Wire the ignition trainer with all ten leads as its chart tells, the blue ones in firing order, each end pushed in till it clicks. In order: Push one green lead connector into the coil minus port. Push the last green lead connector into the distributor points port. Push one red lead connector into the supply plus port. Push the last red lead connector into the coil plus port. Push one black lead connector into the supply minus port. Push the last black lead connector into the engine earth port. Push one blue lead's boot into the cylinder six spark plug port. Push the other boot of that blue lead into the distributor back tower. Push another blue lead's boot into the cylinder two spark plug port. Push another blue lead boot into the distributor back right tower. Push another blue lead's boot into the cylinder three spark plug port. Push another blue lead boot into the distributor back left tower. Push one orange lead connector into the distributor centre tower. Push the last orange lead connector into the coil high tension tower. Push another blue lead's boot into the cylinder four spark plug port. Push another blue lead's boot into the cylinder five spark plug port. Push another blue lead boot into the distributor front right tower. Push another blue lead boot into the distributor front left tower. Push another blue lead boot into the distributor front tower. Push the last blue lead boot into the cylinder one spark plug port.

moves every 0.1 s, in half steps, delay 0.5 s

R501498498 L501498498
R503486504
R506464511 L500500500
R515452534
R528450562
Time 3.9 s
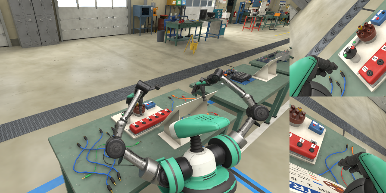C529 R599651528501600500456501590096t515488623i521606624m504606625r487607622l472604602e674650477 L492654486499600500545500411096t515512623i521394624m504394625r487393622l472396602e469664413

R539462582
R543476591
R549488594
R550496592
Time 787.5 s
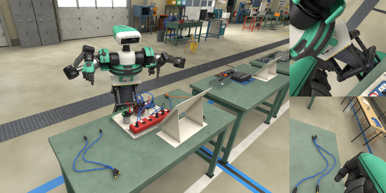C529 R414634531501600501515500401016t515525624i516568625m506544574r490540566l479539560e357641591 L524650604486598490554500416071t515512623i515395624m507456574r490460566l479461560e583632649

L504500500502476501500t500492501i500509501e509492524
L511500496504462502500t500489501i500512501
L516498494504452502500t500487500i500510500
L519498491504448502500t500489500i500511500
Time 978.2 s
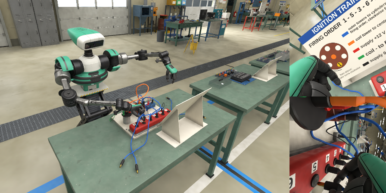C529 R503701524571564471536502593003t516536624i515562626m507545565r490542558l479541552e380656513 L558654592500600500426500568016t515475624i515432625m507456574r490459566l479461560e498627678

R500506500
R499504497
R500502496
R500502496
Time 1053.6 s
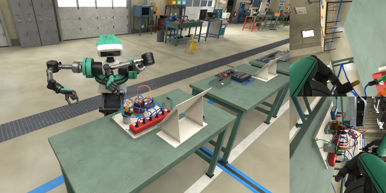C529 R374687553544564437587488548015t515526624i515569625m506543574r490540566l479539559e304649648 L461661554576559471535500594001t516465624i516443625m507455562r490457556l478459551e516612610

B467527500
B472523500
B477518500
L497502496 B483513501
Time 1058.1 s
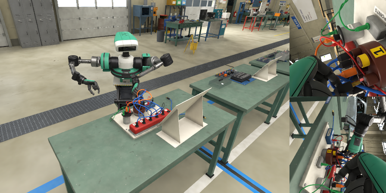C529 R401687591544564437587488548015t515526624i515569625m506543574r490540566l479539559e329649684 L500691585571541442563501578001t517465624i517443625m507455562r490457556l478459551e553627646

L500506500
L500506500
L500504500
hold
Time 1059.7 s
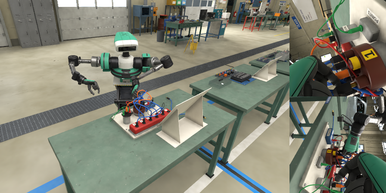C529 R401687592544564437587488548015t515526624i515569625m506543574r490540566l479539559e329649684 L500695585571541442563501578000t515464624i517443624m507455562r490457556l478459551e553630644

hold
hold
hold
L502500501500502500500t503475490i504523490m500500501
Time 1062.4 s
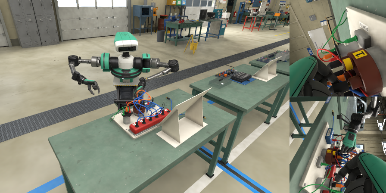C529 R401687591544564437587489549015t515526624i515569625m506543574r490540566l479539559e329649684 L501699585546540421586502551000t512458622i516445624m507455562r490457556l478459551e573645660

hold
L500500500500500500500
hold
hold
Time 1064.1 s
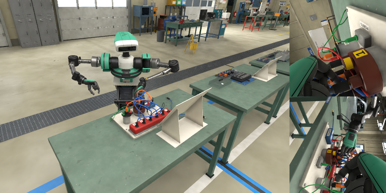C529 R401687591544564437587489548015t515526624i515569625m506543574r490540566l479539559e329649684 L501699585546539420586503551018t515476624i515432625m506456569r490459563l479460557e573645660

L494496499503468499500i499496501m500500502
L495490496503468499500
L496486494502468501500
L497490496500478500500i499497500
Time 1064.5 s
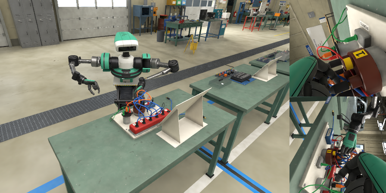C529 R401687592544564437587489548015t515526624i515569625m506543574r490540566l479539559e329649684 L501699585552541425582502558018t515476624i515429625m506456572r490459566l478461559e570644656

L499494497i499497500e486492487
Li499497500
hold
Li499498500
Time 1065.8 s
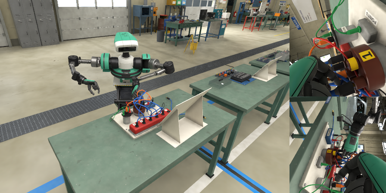C529 R401687591544564437587488548015t515526624i515569625m506543574r490540566l479539559e329649684 L500697585570542442564501577012t515472624i515433625m506456574r490459566l478460559e559643645

Lt500496500i500505500
Li500505500
Lt500496500i501505500
Lt501491497i502510496m500500499r500500499
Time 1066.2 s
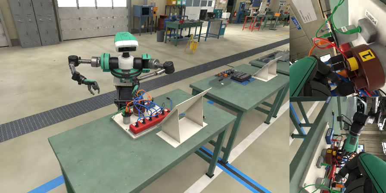C529 R401687591544564437587488548015t515526624i515569625m506543574r490540566l479539559e329649684 L500697586570542442564501577006t515468624i516439626m506456574r490459566l478460559e559643645

Lt502482493i504519491m500500497r500500497l501500498
Lt502481493i503519491r500500498
Lt500494499i500506499m500501500r500500501l500500499
Lt499503501i498498501m500500502l499500501
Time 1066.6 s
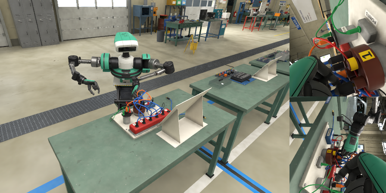C529 R401687591544564437587488548015t515526624i515569625m506543574r490540566l479539559e329649684 L500697586570542442564501577002t515466625i516443626m506456574r490459566l478460559e559643645

Lt500504501i500497501
Lt500504500i499497500l500500501
Lt500503500i499497500m500500501
Lt500505500i499494500
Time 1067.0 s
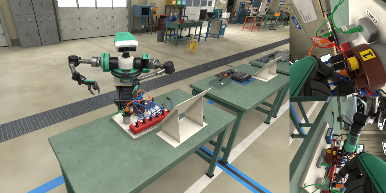C529 R401687591544564437587489548015t515526624i515569625m506543574r490540566l479539559e329649684 L501697585570542442564501577000t515464624i516445625m506457572r490460564l479460558e560643645

Lt500507500i499491499
Lt500505500i499493499l501500501
Lt500502500
Li500499500
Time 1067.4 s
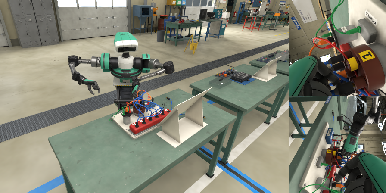C529 R401687591544564437587488548015t515526624i515569625m506543574r490540566l479539559e329649684 L500697586570542442564501577005t515468624i516441626m506456574r490459566l478461559e559643645

L500496500505500504500
L499492502510500511500
L499490502513500515500
L499490502513500515500
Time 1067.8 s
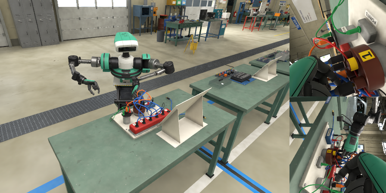C529 R401687591544564437587488548015t515526624i515569625m506543574r490540566l479539559e329649684 L500697586570542442564501577014t515474624i515433625m506456574r490459566l479461560e559643645

L499490502511500514500
L499490502511500514500
L499490502513500515500
L501492503513500515500
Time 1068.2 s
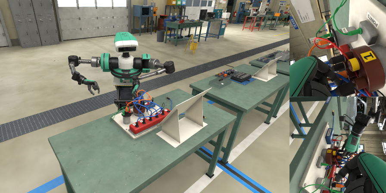C529 R401687591544564437587488548015t515526624i515569625m506543574r490540566l479539559e329649684 L500696586567550445564500577014t515474624i515433625m506456574r490459566l479461560e562643647

L501492503513502515500
L499492502511502514500
L500492500507500508500
L500496500
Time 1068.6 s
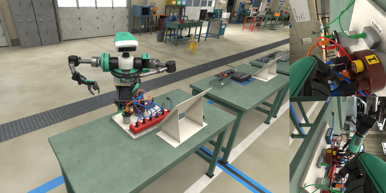C529 R401687591544564437587488548015t515526624i515569625m506543574r490540566l479539559e329649684 L499694586561561450563500577014t515474624i515433625m506456574r490459566l479461560e565642650

hold
Lt500497500i499501500
Lt500494500i500504500
hold
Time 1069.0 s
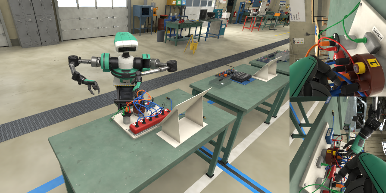C529 R401687591544564437587488548015t515526624i515569625m506543574r490540566l479539559e329649684 L499693587555570455564500577014t515474624i515433625m506456574r490459566l479461560e567642653

Lt500495500i500505500
Lt500495500i500505500
Li500505500
Lt500495500i501505500
Lt500495500i501505500
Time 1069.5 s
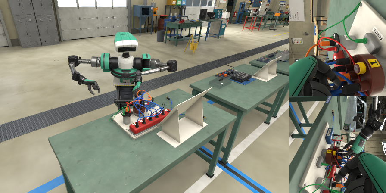C529 R401687591544564437587488548015t515526624i515569625m506543574r490540566l479539559e329649684 L499693587555570455564500577011t515471625i515434625m506457574r490459566l479461560e567642653

Lt500497500i500502500
Lt501488496i502512496m500500499r500500499l500500499
Lt502475490i504525490m500500497r500500497l500500497
Lt504465483i507534482
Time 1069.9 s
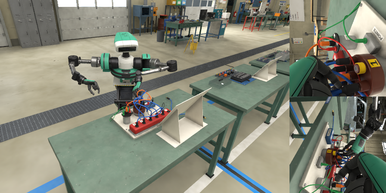C529 R401687591544564437587488548015t515526624i515569625m506543574r490540566l479539559e329649684 L499693587555570455564500577001t515465625i516441626m506457574r490459566l479461560e567642653

Lt505464481i507535480m500500497r500500497l501500497
Lt505462479i507536478m500500497r500500497l501499498
Lm500500497l501499498
Lm500500497r500500497l500499498
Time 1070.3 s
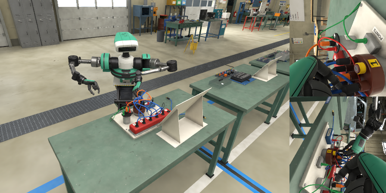C529 R401687591544564437587488548015t515526624i515569625m506543574r490540566l479539559e329649684 L499693587555570455564500577000t515462625i516443626m506456574r490459566l479461559e567642653

Lm500500497l500500498
Lm500500497r500499497l500500498
L500504500500494500500m500500497r500499497l500499498
L500506500500488500500e487496485
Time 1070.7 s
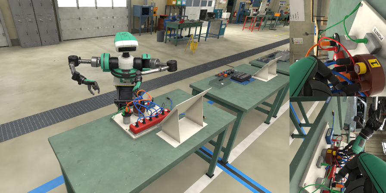C529 R401687591544564437587488548015t515526624i515569625m506543574r490540566l479539559e329649684 L499693587555570455564500577000t515461624i516444626m506456569r490460561l479460555e567642653

L498508499502484501500m500499497r500499498l500499498
L499510497502482501500
L501512498502484501500
L500514500502484501500
L500516500502482501500
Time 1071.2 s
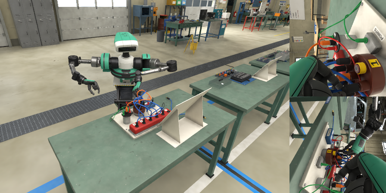C529 R401687592544564437587489548015t515526624i515569625m506543574r490540566l479539559e329649684 L499693587557570457561500580000t515461624i516444626m506456565r490459557l478459552e566641652

L501518498503482499500
L501520498503484499500
L500522500504484500500
L500520500504484500500
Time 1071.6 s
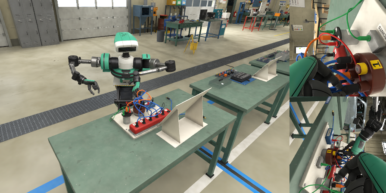C529 R401687592544564437587489548015t515526624i515569625m506543574r490540566l479539559e329649684 L499693587561570463551501586000t515461624i516444626m506455563r490458556l478458551e562641648

L502520501502484501500
L502522501502490501500
L502524501504496500500
L504526502e496502498
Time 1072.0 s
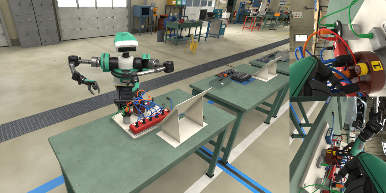C529 R401687592544564437587489548015t515526624i515569625m506543574r490540566l479539559e329649684 L499694587565570471540501592000t515461624i516444626m506455563r490458556l478458551e558642644

L504528502
hold
hold
L503502499504500500500
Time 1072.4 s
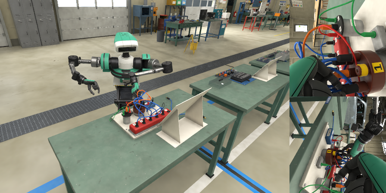C529 R401687592544564437587489548015t515526624i515569625m506543574r490540566l479539559e329649684 L499694587567570475533502594000t514461624i516444626m506455563r490458556l478458551e555642642

hold
L501504498
hold
hold
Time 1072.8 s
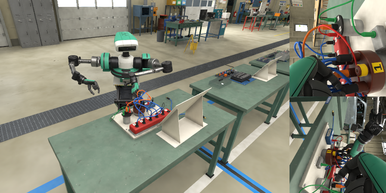C529 R401687592544564437587489548015t515526624i515569625m506543574r490540566l479539559e329649684 L499694587567570475533502594000t514461624i516443626m506455563r490458556l478458551e555641642

L500504500500500500500
L501504503502500501500t505467483i507533482m500500501r499499500l500500501
L501502503t502484492i503517492m500500502r500500503l500500503
L501500503t501505499i500497499m500500506r500502508l501502506
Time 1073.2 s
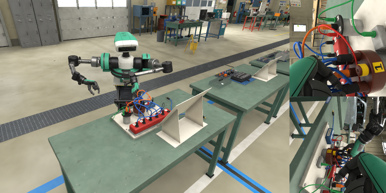C529 R401687591544564437587488548015t515526624i515569625m506543574r490540566l479539559e329649684 L499694586567570476533501594000t515461624i516444626m506455563r490458556l478458551e555641642

Lt500513500i499489500m500501506l501502507
Lt500513500i499488500m500501505
Lt500510501i499489500m500500503r500500504l500501503
Lt500503500i500497500m500500502r500500504
L498498499t500503500i500497500m500500502r500500504
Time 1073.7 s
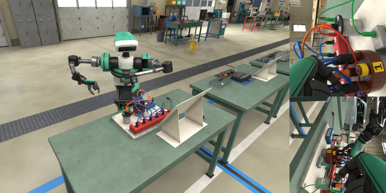C529 R401687591544564437587488548015t515526624i515569625m506543574r490540566l479539559e329649684 L499694587567571477533500594000t515462624i516444625m506455564r490458558l478458553e555641642

L494496499t500503500m500500502
L490494502m500500502r499499502
L490492502
L490492502m500500502
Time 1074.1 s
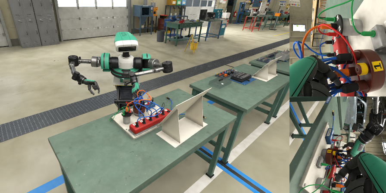C529 R401687591544564437587489548015t515526624i515569625m506543574r490540566l479539559e329649684 L499694587567571477533500594016t515475624i515431625m507456571r490460565l479461559e555641642

L490494502r500499500
L490494502r500499499
L490492502r500500498
L492492503
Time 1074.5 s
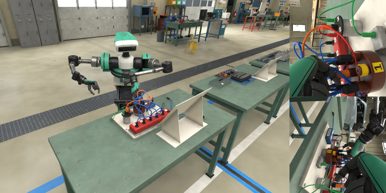C529 R401687591544564437587489548015t515526624i515569625m506543574r490540566l479539559e329649684 L498693587567571477533500594020t515477624i515429625m507456573r490460568l479461559e554641642

L492494503
L491494500t500506500i500494500
L491492500t500512500i500488500
L491490500t500516500i500484500
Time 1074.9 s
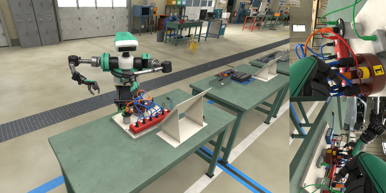C529 R401687591544564437587488548015t515526624i515569625m506543574r490540566l479539559e329649684 L496692587567571477533500594020t515478624i515429625m507456574r490459568l478461559e553640640

R500498500 L492492498t500513500i500487500
L492492498
L492492498i500495500
L492490498i499495500
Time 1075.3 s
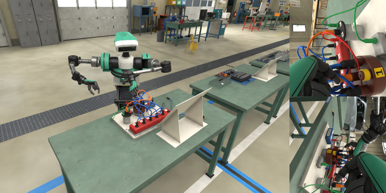C529 R401687591544564437587488548015t515526624i515569625m506543574r490540566l479539559e329649684 L494690588567571477533500595025t515480624i515426625m507456574r490460567l478461559e551640640

L492492498i500498500
L492492498i500501500
L492490498
L491490500
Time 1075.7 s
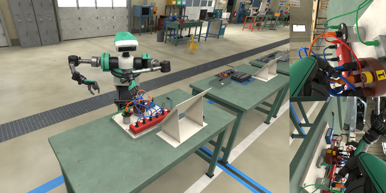C529 R401687591544564437587489548015t515526624i515569625m506543574r490540566l479539559e329649684 L492689587567571477533500595046t515495624i515413625m507456575r490460567l478461559e550639639

L491492500
L492492498
L492492498
L492492498
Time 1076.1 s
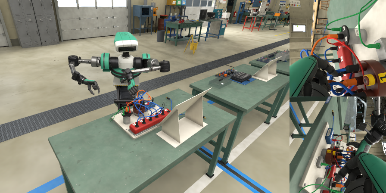C529 R401687591544564437587488548015t515526624i515569625m506543574r490540566l479539559e329649684 L490687587567571477533500595048t515496624i515410625m507456575r490460567l478461559e548638638

L492492498
L492492498
L491492500e492490498
L493490501
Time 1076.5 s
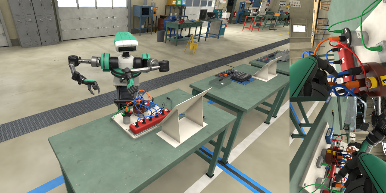C529 R401687591544564437587488548015t515526624i515569625m506543574r490540566l479539559e329649684 L488685587567571477533500594048t515496624i515411625m507456575r490460567l478461559e546638637

L494490499
L495492497
L495490496
L495488497
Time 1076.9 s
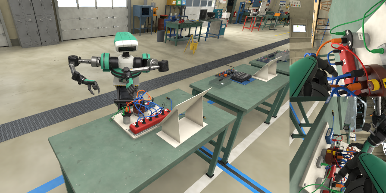C529 R401687591544564437587488548015t515526624i515569625m506543574r490540566l479539559e329649684 L487684586567570477533500595048t515496624i515411625m507456575r490460567l478461559e545636637

L495488497
L495490497
L495490497
L495490497
